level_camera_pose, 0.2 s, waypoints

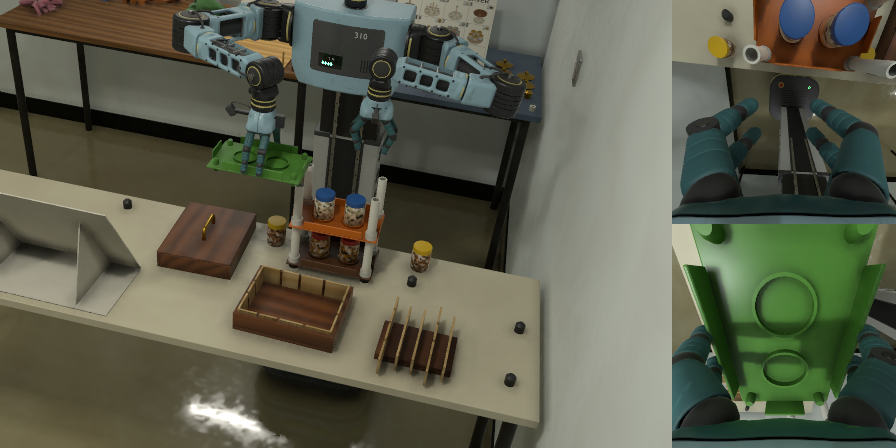R -101 926 1615, -1 100 -1, 22 1 98, 112, tips 19 -77 124, 19 79 123, -19 79 123, -19 -78 123. L 177 933 1739, -1 100 -1, -99 -1 13, 53, tips 18 35 131, 19 -34 131, -19 -35 131, -19 35 131. Base. Camera 1247, 5 56 82, 100 -9 0
R475732654499600499522501598112t500500500i500500500m500500500r500500500 L544733685499600499401499513053t500500500i500500500m500500500r500500500 B500500500

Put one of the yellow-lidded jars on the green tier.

R490728655500600500522500598112t500529509i500463511m501457511r500529509 L560736679500600499400500508053
